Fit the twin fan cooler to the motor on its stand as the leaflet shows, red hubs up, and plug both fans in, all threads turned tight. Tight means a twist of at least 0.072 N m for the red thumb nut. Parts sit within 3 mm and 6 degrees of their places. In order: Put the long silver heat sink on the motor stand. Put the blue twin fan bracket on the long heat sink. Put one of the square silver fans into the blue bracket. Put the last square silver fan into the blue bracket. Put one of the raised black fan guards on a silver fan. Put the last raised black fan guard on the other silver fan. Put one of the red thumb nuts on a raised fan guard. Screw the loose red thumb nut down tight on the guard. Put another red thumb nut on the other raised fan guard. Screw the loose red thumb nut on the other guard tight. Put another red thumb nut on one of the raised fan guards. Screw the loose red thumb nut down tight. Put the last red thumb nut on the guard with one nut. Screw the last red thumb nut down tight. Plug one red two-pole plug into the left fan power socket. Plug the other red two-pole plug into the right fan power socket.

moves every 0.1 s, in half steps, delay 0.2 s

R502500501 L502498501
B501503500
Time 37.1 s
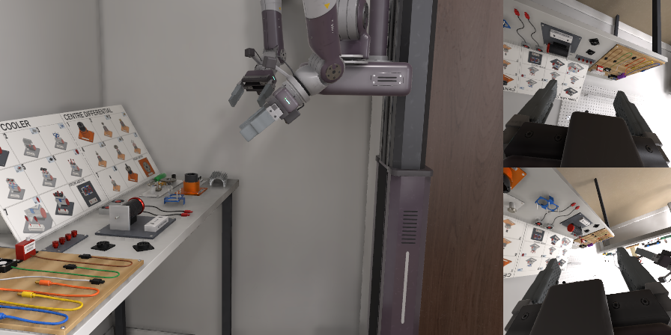C511 R495528643461563433584495446094e520423682 L494538533423564497503499400094e530437511

B505510499
B511520497
B516529495
B521538494
B524545493
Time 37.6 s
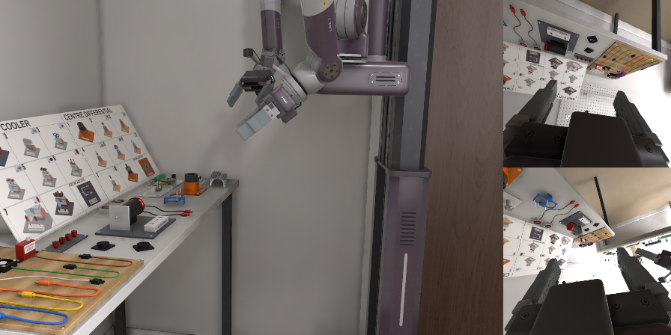C511 R493528639460563433583495445094e517423678 L492537529423564497503499400094e527437507

B527551493
R498498499 B530555492
B532558491
B531558491
B531558492
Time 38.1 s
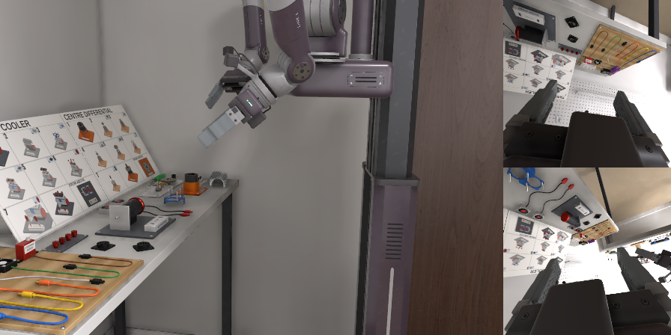C511 R477528614458563434582495443094e504423655 L473537504423564500500499400094e509437484

B530555492
B527550492
B524544493
B520537495
B516529496
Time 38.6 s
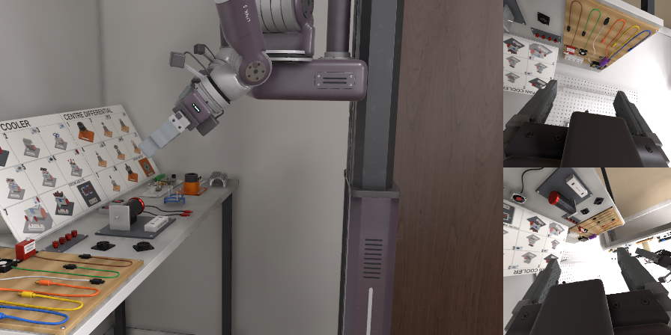C511 R459528588456563436580495440094e488423628 L451538478424564502497500400094e487437457

B510519497
B505510498
hold
hold
hold
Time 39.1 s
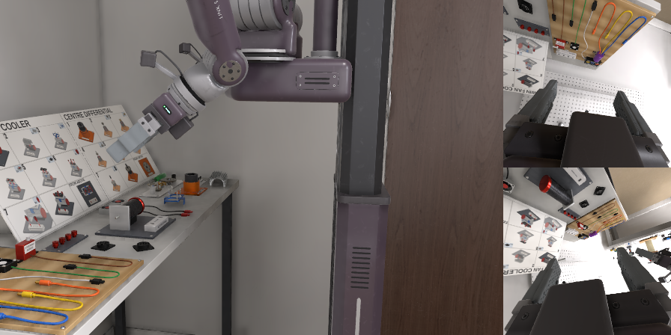C511 R452528578456563436579495439094e480423616 L443538469424564503495500400094e477437445

hold
hold
R502500518510502495500 L497504501493506496500
R509502544519504489495 L497508508485514490500
R514504562524504485500 L498510511478520486500
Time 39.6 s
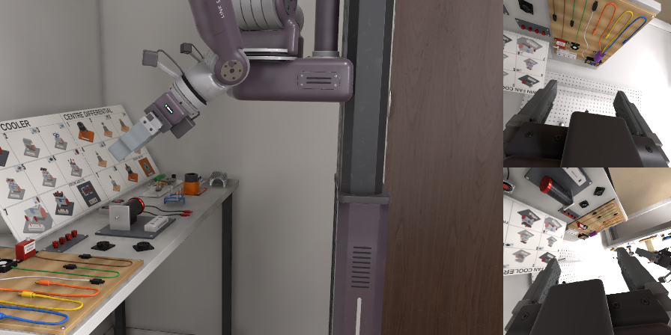C511 R453528579456564437579495439094e480423616 L443538469424565503495499400094e477437445

R515506572528504480497 L497510512476524482500
R517506576529504474500 L493512510476526482500
R518504579527502470496 L493514510476526482500
R518504581521502468500 L495512508476526482500
R521506585517500466495 L496512509476526482500
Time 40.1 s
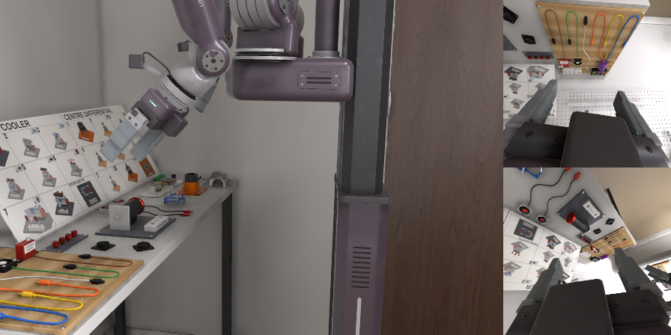C511 R456530596468584456577496436082e485414615 L442541472435576504473481405094e468432453

R524510595516498465500 L496512509478528483500
R526516603514498468500 L496512509478528483500
R525526607511496476500 L496510509479528481500
R523536608513492484500 L496510509479528481500
R522546605517490497500 L496510507480528482500
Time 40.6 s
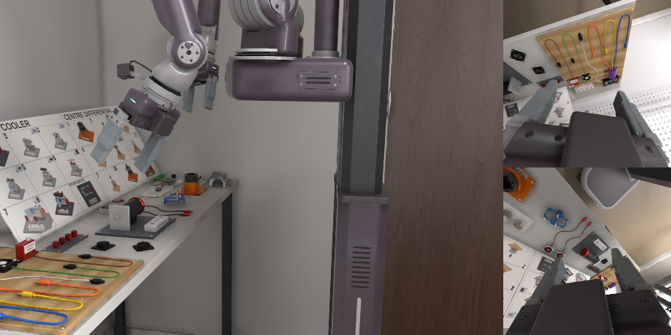C511 R462532621494594468574483435077e480410625 L440545474449586501447469421094e461428464

R520554601521488504500 L496512507480528482500
R519558599523484508500 L497512505482530481500
R517560597528482509500 L496510507483530482500
R519560596529480507500 L496510507485530483500
R519562596529476503500 L497510505485528483500
